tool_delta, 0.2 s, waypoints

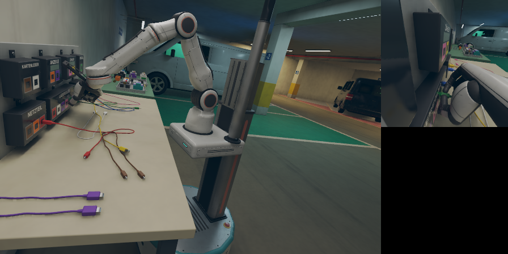R -527 301 962, -56 83 7, -15 -19 97, 0, tips 25 52 154, 26 79 157, 9 64 89, -14 61 80, -31 59 72. Base. Camera 1210, 6 31 95, 98 -18 0

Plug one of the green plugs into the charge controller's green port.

R496499495502499500500t500498500i500501500m500500500r500500500l500500500
